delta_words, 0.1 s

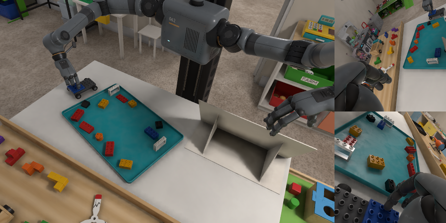R -408 787 898, 2 100 2, 57 0 -82, 20, tips 16 22 123, 26 72 125, 6 45 63, -14 43 56. L 371 446 405, 0 100 0, 100 0 4, 96, tips 17 13 122, 29 -106 123, 6 -107 125, -18 -107 121. Base. Camera 1607, 6 72 69, 100 -8 0

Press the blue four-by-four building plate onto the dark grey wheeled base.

R left 1 down 1 away 1 close 15t501505499i500495499m500500500r500500500 L right 0 B500500500
